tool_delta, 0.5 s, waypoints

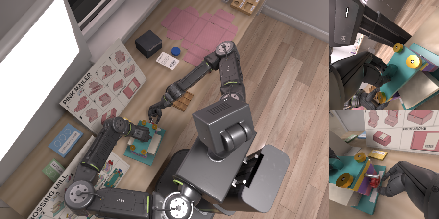R -29 1133 407, -10 65 -75, -88 30 38, 10, tips 12 23 105, 12 56 106, 6 36 62, -8 34 55, -18 33 50. L -72 1059 305, 14 94 32, -92 0 39, 10, tips 12 -27 104, 20 -49 105, 6 -49 105, -8 -34 48, -18 -34 44. Base. Camera 1178, 2 92 38, 100 -2 0

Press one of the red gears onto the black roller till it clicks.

R505499506501500499501t500500500i500500500m500500500r500500500l500500500 L499500500500500500490t505463479i497520490m497521488r500500500l501500501 B500500501
